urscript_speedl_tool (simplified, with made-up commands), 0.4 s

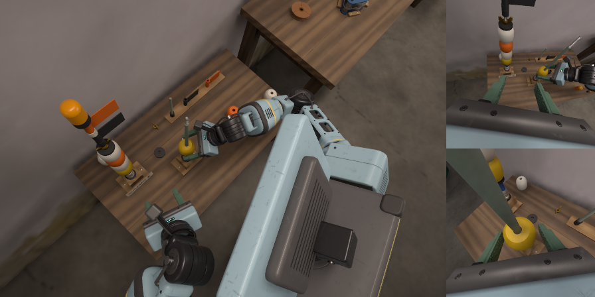R -11 914 301, -70 71 -9, -12 0 99, 72. L -61 671 81, -32 71 62, 89 0 46, 60. Base. Camera 1698, 12 94 31, 99 -13 0

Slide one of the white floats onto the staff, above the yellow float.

right: speedl(in_tool([-0.083, 0.005, -0.104, 0.00, 0.00, 0.00]), a=5)
right: rq_move(89)
left: speedl(in_tool([0.000, 0.000, 0.000, 0.00, 0.00, 0.00]), a=5)
left: rq_move(116)
set_base([0.000, 0.000, 0.000])
